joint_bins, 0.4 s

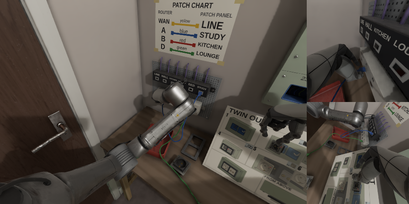R joints 61 83 -48 133 89 -62 12, 537 -248 1068, 0 -10 -99, 59 80 -8, 11, tips 15 31 134, 16 70 136, 7 47 80, -11 43 71. L joints 42 7 -24 91 -23 -105 109, 747 168 972, 56 -13 -82, -24 -97 -1, 12, tips 15 -31 135, 16 -70 135, 7 -46 79, -11 -43 71. Torso joints 716. Base. Head 19 37. Camera 138 26 1429, 76 26 -60, 32 -95 0

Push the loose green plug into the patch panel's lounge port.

128 128 128 128 128 128 128 28 128 128 128 128 128 128 128 128 128 128 128 128 121 129 130 159 122 107 115 28 128 128 128 128 128 128 128 128 129 128 128 128 128 128 128 128 128 128
